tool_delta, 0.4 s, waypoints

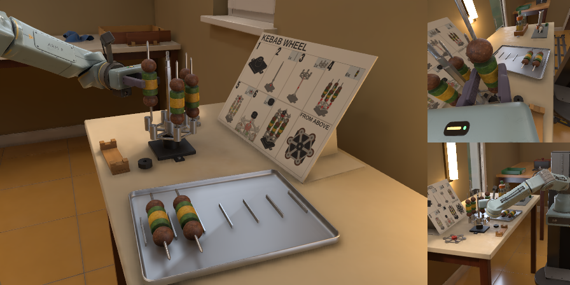R -157 199 735, 78 0 -63, -63 -1 -78, 32. Base. Camera 390, 1 42 91, 100 -1 0

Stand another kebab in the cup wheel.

R478500501500500500468 B500500500
